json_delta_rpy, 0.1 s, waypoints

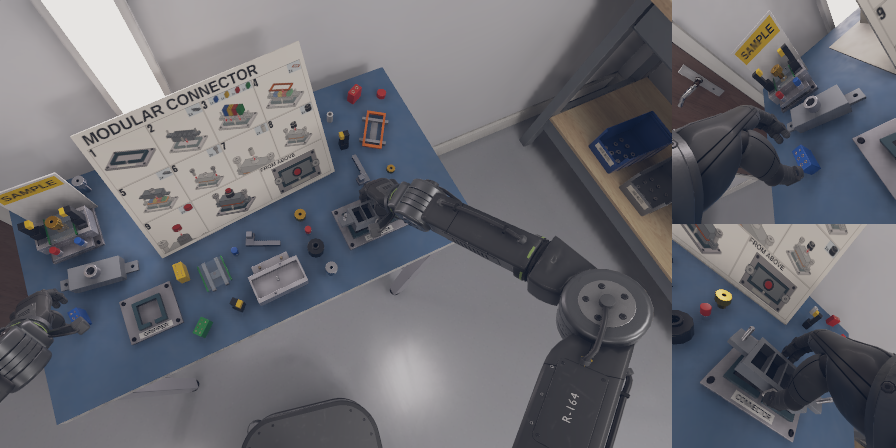R 602 -247 901, -10 4 -99, 97 22 -9, 46, tips 13 10 105, 20 68 105, 5 68 105, -9 35 47, -18 35 43. L 512 368 915, 0 0 -100, -92 -40 0, 41, tips 13 -12 104, 20 -66 105, 5 -66 105, -8 -34 56, -18 -33 50. Base. Camera 299 -64 1711, 33 -11 -94, -22 -97 4

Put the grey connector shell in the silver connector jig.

{"right": {"position": {"x": 0.4, "y": -0.9, "z": -0.8}, "rotation": {"roll": -0.1, "pitch": 0.0, "yaw": -0.8}, "grip": 0.39, "thumb": {"thumb_x": 1.8, "thumb_y": 23.8, "thumb_z": -5.0}, "index": {"index_x": -0.9, "index_y": -11.6, "index_z": -1.7}, "middle": {"middle_x": 0.2, "middle_y": -12.6, "middle_z": -3.0}, "ring": {"ring_x": 0.3, "ring_y": -0.3, "ring_z": 0.2}, "little": {"little_x": 0.4, "little_y": 0.0, "little_z": -0.1}}, "left": {"position": {"x": -0.1, "y": -0.1, "z": 0.4}, "rotation": {"roll": 0.1, "pitch": -0.1, "yaw": -0.2}, "thumb": {"thumb_x": 0.1, "thumb_y": -0.4, "thumb_z": 0.1}, "index": {"index_x": 0.1, "index_y": 0.4, "index_z": 0.1}, "middle": {"middle_x": 0.0, "middle_y": 0.6, "middle_z": 0.0}, "ring": {"ring_x": 0.0, "ring_y": -0.1, "ring_z": 0.3}, "little": {"little_x": -0.1, "little_y": 0.6, "little_z": -0.2}}}
